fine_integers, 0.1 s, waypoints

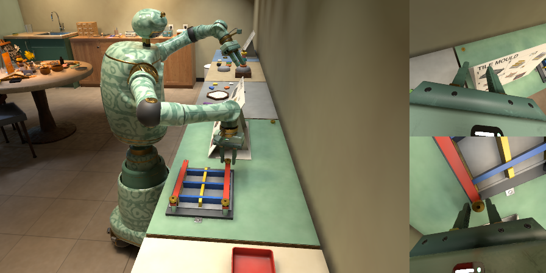R 405 -468 64, 0 0 -100, -91 41 0, 35. L 556 49 332, 47 -43 -77, -67 -74 0, 40. Base. Camera 220 -1408 652, 9 89 -45, 99 -11 -2
40485,-46803,6413,-17057,26346,59,3508,55591,4876,33246,25617,-9897,9209,4025,0,0,0

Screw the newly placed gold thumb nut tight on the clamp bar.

40469,-46863,6461,-25968,17655,-31,3508,55592,4921,33199,25615,-9896,9210,4025,-36,-2,5
